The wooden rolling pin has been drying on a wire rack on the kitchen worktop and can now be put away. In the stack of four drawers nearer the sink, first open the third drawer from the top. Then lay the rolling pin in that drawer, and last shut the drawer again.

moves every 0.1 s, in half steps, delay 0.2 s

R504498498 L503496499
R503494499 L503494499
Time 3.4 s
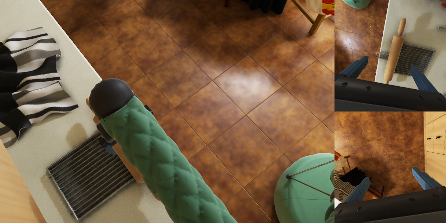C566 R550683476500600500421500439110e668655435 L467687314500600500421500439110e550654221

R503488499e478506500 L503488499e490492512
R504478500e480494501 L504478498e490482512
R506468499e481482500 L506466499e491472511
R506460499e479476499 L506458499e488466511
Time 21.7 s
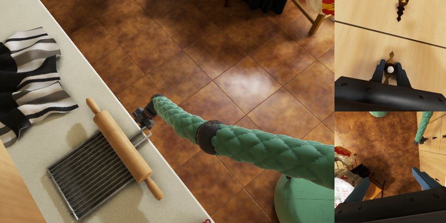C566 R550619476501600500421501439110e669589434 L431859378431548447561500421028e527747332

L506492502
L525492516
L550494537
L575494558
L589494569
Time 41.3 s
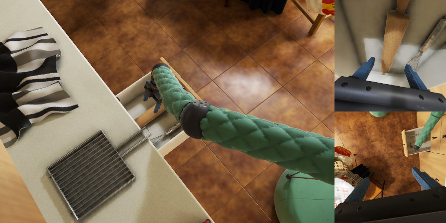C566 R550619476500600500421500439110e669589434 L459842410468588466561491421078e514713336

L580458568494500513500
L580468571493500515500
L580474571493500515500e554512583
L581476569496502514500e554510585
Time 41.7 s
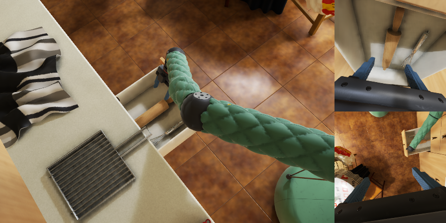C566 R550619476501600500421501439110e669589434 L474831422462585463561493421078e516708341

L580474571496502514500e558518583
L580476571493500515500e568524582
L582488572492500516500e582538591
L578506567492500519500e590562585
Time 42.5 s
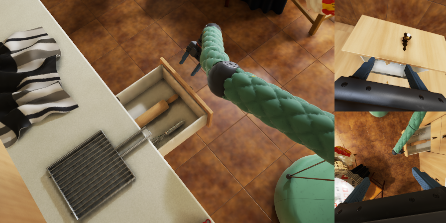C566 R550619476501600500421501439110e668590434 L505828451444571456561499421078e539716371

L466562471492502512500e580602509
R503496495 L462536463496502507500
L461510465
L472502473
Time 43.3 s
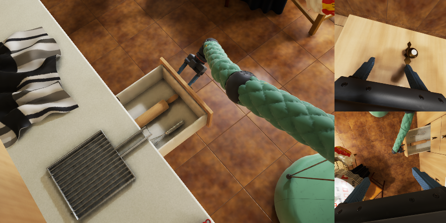C566 R550619476501600500421501439110e669589434 L498847446436559450561500421078e553737374

hold
hold
L487494487
L473494475
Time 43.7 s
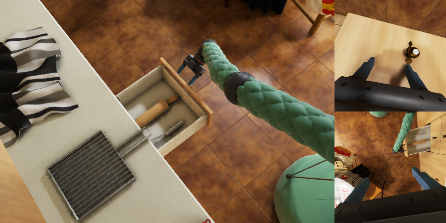C566 R550619476501600500421500439110e669589434 L497847445436559450561500421078e552737373

L451494458
L436496449
L420496436e479508474
L413496429e475506469
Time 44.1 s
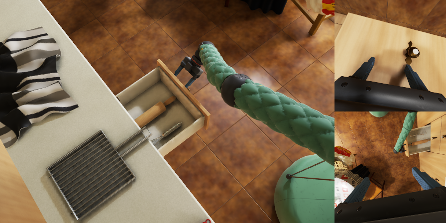C566 R550619476500600500421500439110e668589434 L492847441436559451561500421078e548736369

L409494427e474510467
L409494427e478514464
L409494427e483516467
L412494426e486520470
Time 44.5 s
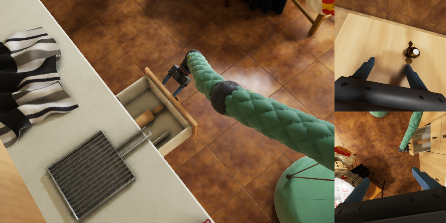C566 R550619476501600500421500439110e668590434 L476847429436559451561500421078e538733361

L412494426e491522470
L410494425e494524472
L410494425e498528477
L412494426e503532481
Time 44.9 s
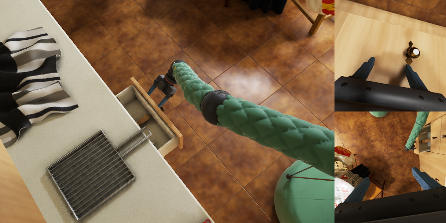C566 R550619476501600500421501439110e669589434 L458847415436559451561500421078e530732352

L414494427e506536483
L420494432e510538488
L432492439e516540494
L446492451e522540502
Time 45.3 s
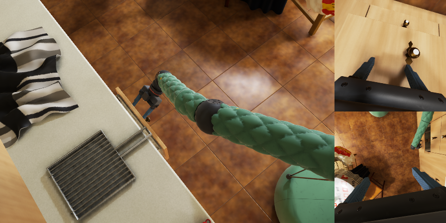C566 R550619476501600500421501439110e669589434 L440847401436559451561500421078e526732344

L460490462
L471490472
L481492478
L488492485
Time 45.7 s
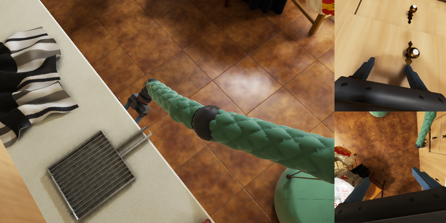C566 R550619476501600500421501439110e669589434 L428847392436559450561500421078e524734340

L493492488
L495492490
L497492491
L498492492
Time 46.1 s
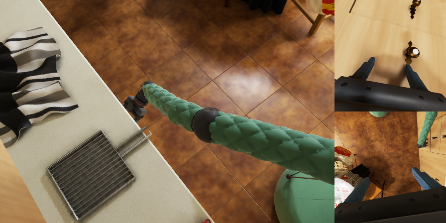C566 R550619476501600500421501439110e669589435 L424847389436559450561500421078e524735339

L500492493
L500492493
L498492492
L499492494
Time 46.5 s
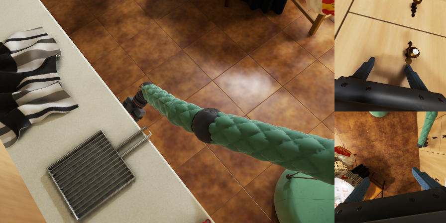C566 R550619476501600500421501439110e669589435 L423847388436559450561500421078e524735339

L511488505
L529480518
L551476535
L563472546e512492529
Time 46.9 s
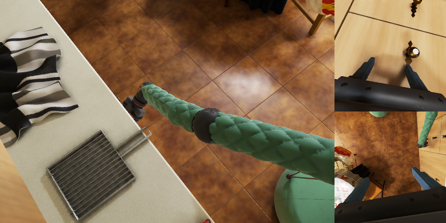C566 R550619476501600500421501439110e669590434 L423847388436559450561500421078e524735338

L564470549e515494536
L559470545e518498535
R504498498 L551478535e521508530
L539484525e522512529
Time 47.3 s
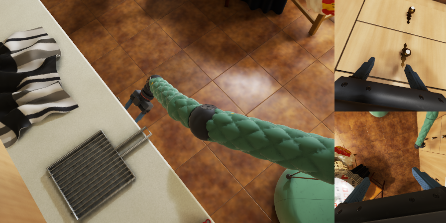C566 R550619476501600500421501439110e669590435 L434843396436559451561500421078e521728340

L522488514e523518524
hold
hold
hold
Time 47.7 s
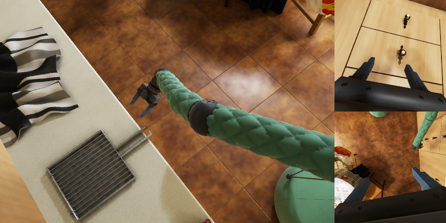C566 R550619475501600500421501439110e669589434 L441840402436559451561500421078e521725342

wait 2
L503494499
hold
L504494498
L504494498
hold
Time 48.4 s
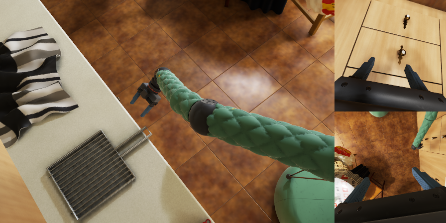C566 R550619476501600500421501439110e669589434 L441840402436559450561500421078e521725342

hold
hold
hold
hold
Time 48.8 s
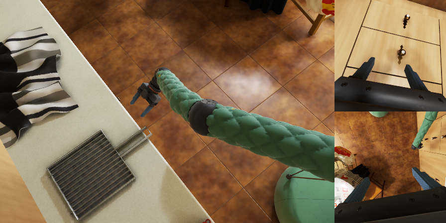C566 R550619476501600500421501439110e669589434 L442840402436559450561500421078e521725342

hold
hold
hold
hold
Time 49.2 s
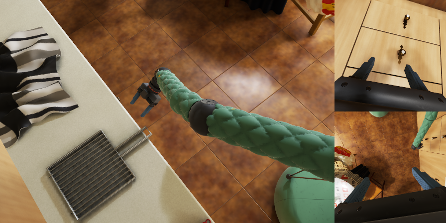C566 R550619476501600500421501439110e669589434 L442840402436559450561500421078e521725342

done
